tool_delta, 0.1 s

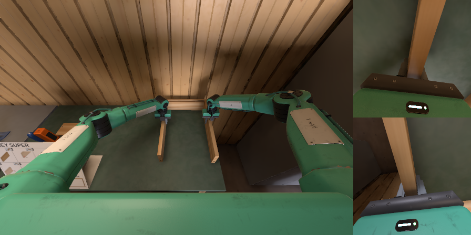R 236 717 552, 1 100 -1, -100 1 1, 22. L -95 725 552, 1 100 0, 100 -1 -2, 22. Base. Head 0 50. Camera 1573, 0 77 64, 100 0 0

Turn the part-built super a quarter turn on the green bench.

R499496501499499500526 L499495502502500500526
